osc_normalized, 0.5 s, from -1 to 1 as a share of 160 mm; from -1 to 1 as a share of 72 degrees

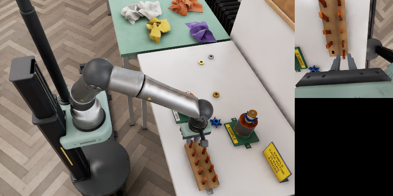R 462 -290 86, 0 0 -100, -100 2 0, 22. Base. Camera 176 -701 976, 14 60 -79, 97 -23 0

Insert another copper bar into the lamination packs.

[0.000, 0.001, 0.063, 0.000, 0.000, 0.000, 1.00, 0.000, 0.000, 0.000]
